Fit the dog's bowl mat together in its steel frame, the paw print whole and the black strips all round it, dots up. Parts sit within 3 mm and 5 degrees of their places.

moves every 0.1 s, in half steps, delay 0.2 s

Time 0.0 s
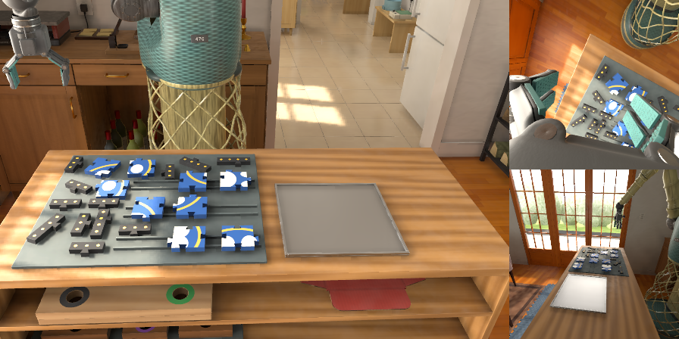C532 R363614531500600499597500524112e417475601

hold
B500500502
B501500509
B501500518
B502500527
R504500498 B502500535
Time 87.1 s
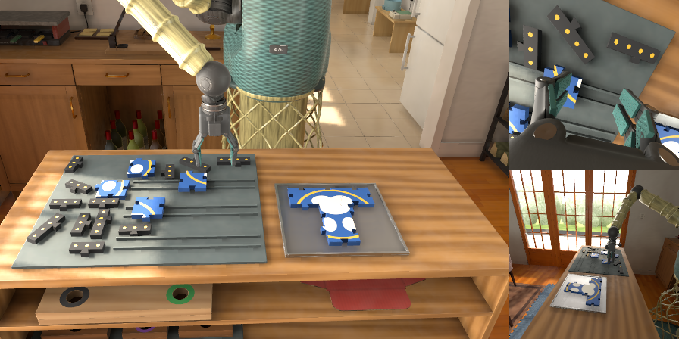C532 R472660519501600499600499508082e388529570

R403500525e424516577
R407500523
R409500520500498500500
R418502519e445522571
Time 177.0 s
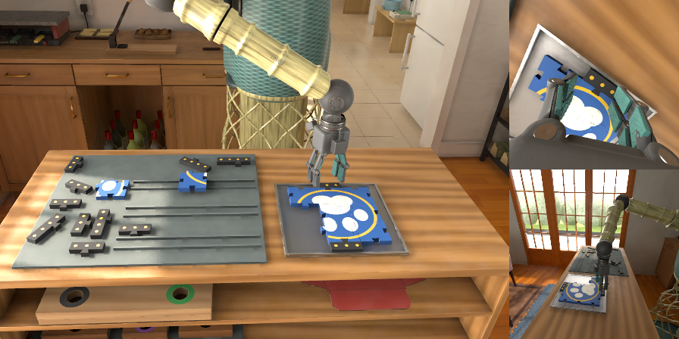C532 R553666506501600499590500544065e449552531

R492500488500462500500e488516498
R492500488500462500500
R492500488500462500500
R489500488500462500500
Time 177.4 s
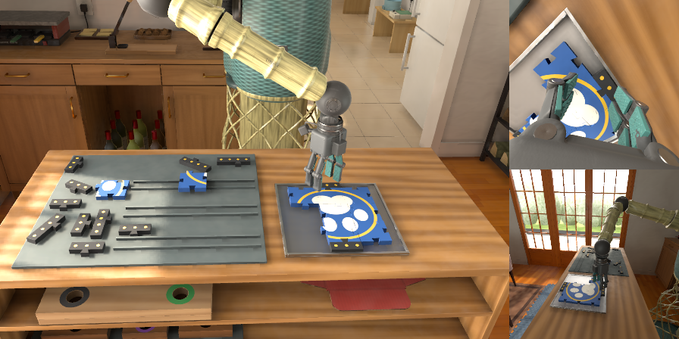C532 R551666504501600499573500568065e446555530

R489500488500464500500e487512500
R492500488500464500500e487514500
R492500488500462500500e490510499
R493500489499462502500e493510499
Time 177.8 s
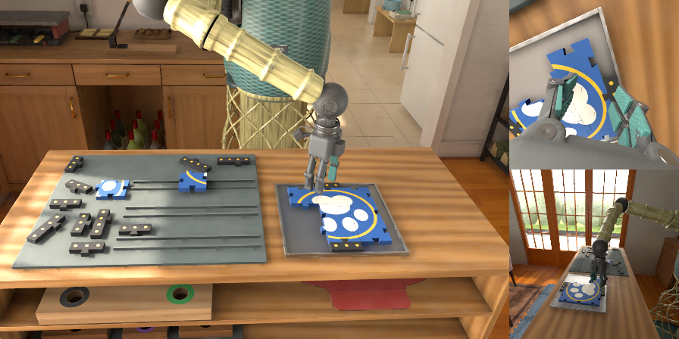C532 R549666501501600499551500586065e443557530

R494500492499462502500
R492504494500462500500
R494506492500462500500
R495508493500464500500e494516498
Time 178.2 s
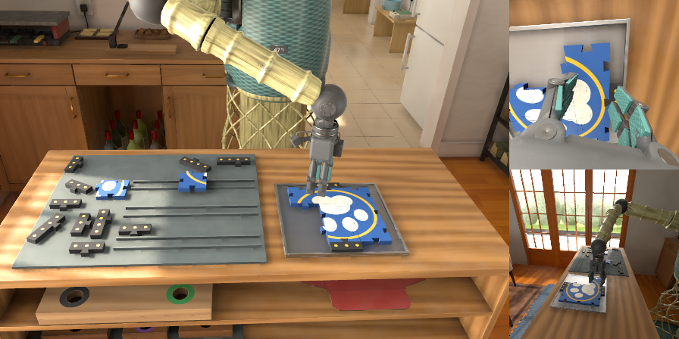C532 R547666499501600499523501597065e442559530

R497510495500468500500e491518498
R497510497500474500500
R498508499500484500500
R500506500
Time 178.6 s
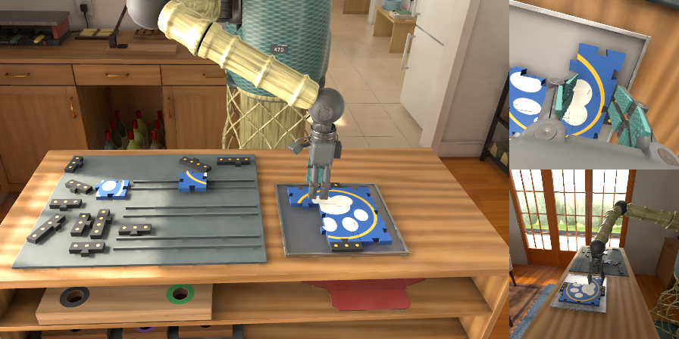C532 R546668497501600499499501600065e441562530

R500504500500498500500
R500502500
R500506500
R502512501
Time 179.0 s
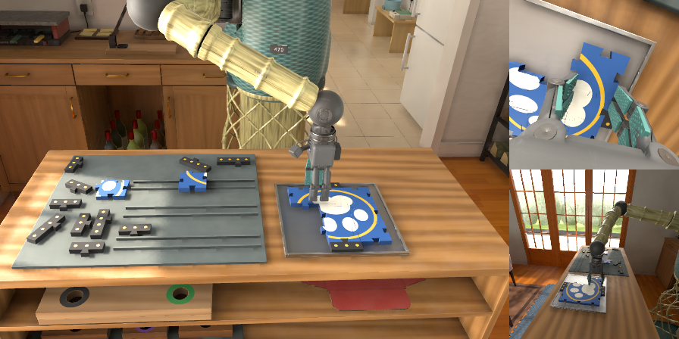C532 R546669497501600499496501600065e441563530

R502516501
R500514500
R500510500
R500510500
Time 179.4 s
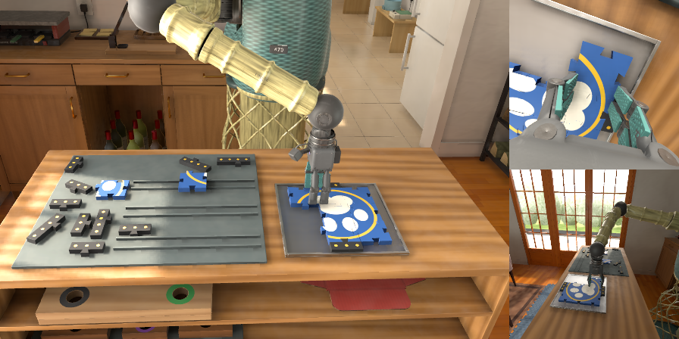C532 R546672497501600499496501600065e441564529

R500512500
R500514500e496514499
hold
R500514500
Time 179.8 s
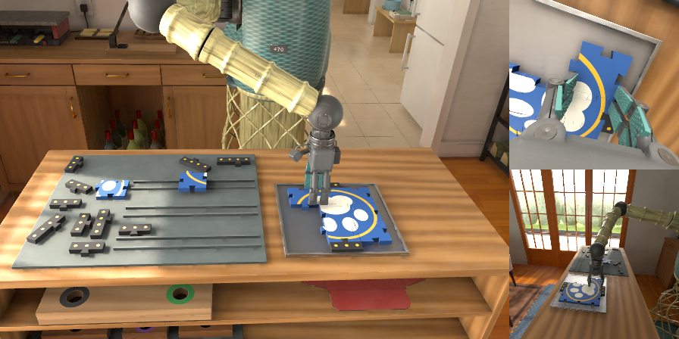C532 R546672497501600499496501600066e441564529

hold
hold
R500508500
R500500500500500500516
R500490500
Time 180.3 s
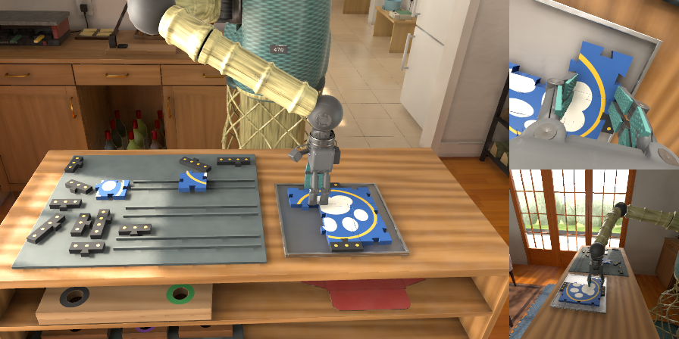C532 R546672497501600499496501600066e441565529

R500478500
R497466500
R492460501e484482507
R473462501e470482511
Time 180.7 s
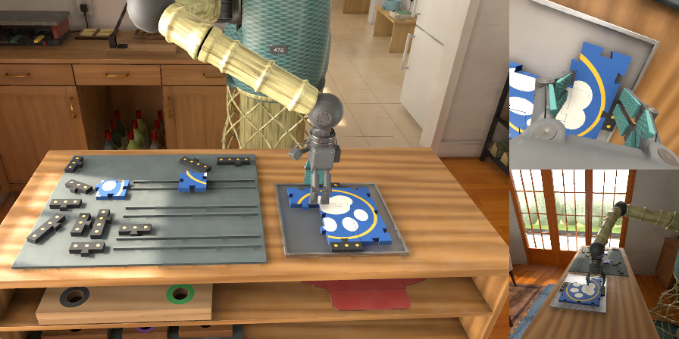C532 R546669497501600499496501600082e440561530

R453468500e455480516
R429476503e435482524
R411486506e419486531
R401494502e416492534
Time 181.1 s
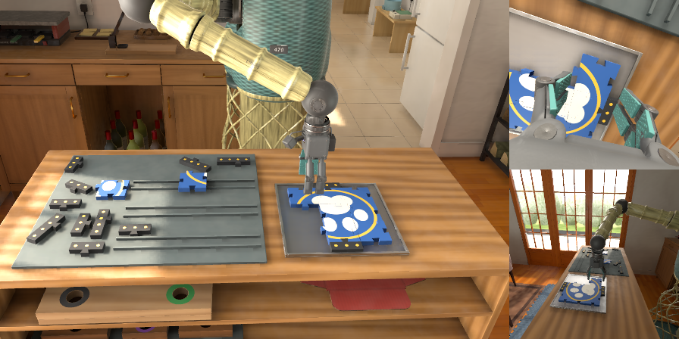C532 R538661497501600499496501600082e430557534

R398498503e414498537
R398500503e413500541
R398500503e418500544
R398500503e421500546
